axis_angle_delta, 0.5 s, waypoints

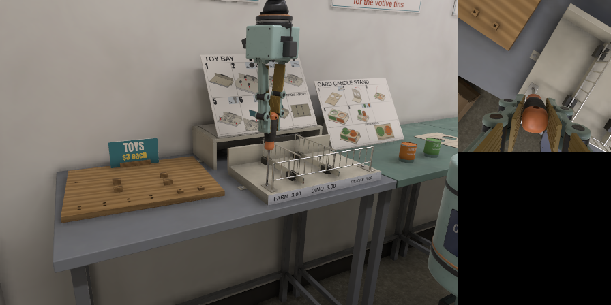R 528 -343 214, 0 0 -100, -93 -37 0, 31. Base. Camera 1001 392 411, -41 -86 -31, -90 43 0

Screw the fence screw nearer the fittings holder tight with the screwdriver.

position: -0.1 0.3 -0.2; rotation: 0.00 0.00 -1.00 47.4; gripper: 2.2
